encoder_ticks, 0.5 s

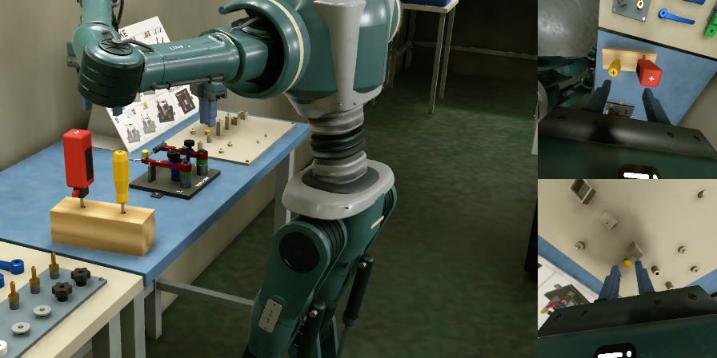R joints 70 48 -88 83 -102 76 -33, 502 -286 41, -1 1 -100, -94 34 1, 27. L joints 104 84 -87 131 -78 102 -32, 312 330 274, 0 0 -100, 99 17 0, 56. Torso joints 487. Base. Camera -663 1384 734, 46 -80 -39, -86 -52 4
2839,2591,1051,2996,889,2911,1670,27,3227,2998,1060,3534,1161,3206,1682,56,487,0,0,2048

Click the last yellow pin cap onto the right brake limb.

2834,2584,1039,2983,886,2892,1668,27,3226,2998,1060,3534,1161,3206,1682,56,487,0,0,2048
